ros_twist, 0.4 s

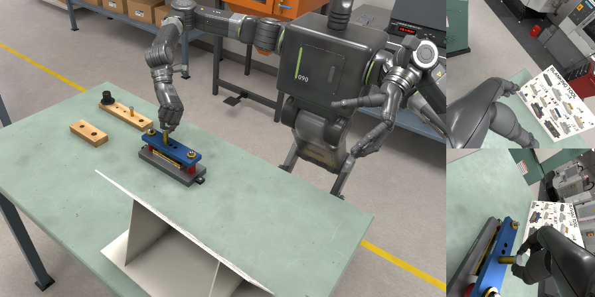R 450 -306 147, 39 -6 -92, 17 99 0, 9, tips 15 30 124, 15 62 125, 6 45 63, -10 43 56, -22 42 51. L 404 214 370, 57 -68 -47, -55 -73 40, 96, tips 15 12 123, 21 -106 124, 4 -106 125, -13 -107 122, -28 -104 102. Base. Camera 1087 369 816, -63 -45 -63, -61 79 5

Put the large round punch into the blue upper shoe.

right_twist: {linear: {x: -0.001, y: 0.001, z: -0.025}, angular: {x: 0.00, y: 0.00, z: 0.00}}
right_gripper: {position: 0.000}
right_thumb: {thumb_x: 0.000, thumb_y: 0.000, thumb_z: 0.000}
right_index: {index_x: 0.000, index_y: 0.000, index_z: 0.000}
right_middle: {middle_x: 0.000, middle_y: 0.000, middle_z: 0.000}
right_ring: {ring_x: 0.000, ring_y: 0.000, ring_z: 0.000}
right_little: {little_x: 0.000, little_y: 0.000, little_z: 0.000}
left_twist: {linear: {x: 0.000, y: 0.000, z: 0.000}, angular: {x: 0.00, y: 0.00, z: 0.00}}
left_gripper: {position: 0.096}
left_thumb: {thumb_x: 0.000, thumb_y: 0.000, thumb_z: 0.000}
left_index: {index_x: 0.000, index_y: 0.000, index_z: 0.000}
left_middle: {middle_x: 0.000, middle_y: 0.000, middle_z: 0.000}
left_ring: {ring_x: 0.000, ring_y: 0.000, ring_z: 0.000}
left_little: {little_x: 0.000, little_y: 0.000, little_z: 0.000}
cmd_vel: {linear: {x: 0.000, y: 0.000}, angular: {z: 0.000}}
